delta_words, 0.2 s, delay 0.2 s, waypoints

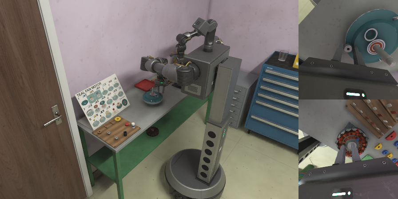R 286 937 1962, 0 100 -1, -18 1 98, 19. L 104 1049 1716, 0 100 0, -100 0 -8, 31. Base. Camera 1121, 0 55 84, 100 0 0

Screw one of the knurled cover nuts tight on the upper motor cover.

R right 0 cw 1 L near 1 ccw 14 close 14 B500500500
